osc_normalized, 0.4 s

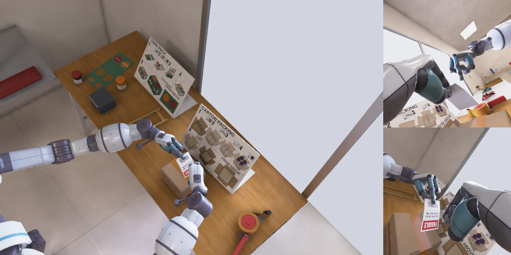R 903 -308 259, 34 40 -85, 54 66 52, 0, tips 30 55 100, 26 59 154, 8 54 93. L 919 -199 237, 25 -87 -43, -12 41 -90, 0, tips 22 -48 152, 25 -63 155, 9 -56 79. Base. Camera 369 -836 1828, 37 39 -84, 78 -63 5

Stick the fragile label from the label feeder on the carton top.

[0.006, -0.007, -0.005, 0.000, 0.000, 0.000, 1.00, 0.000, 0.000, 0.000, 0.000, 0.000, 0.000, 0.000, 0.000, 0.000, 0.006, -0.005, -0.006, 0.000, 0.000, 0.000, 1.00, 0.000, 0.000, 0.000, 0.000, 0.000, 0.000, 0.000, 0.000, 0.000, 0.000, 0.000, 0.000]
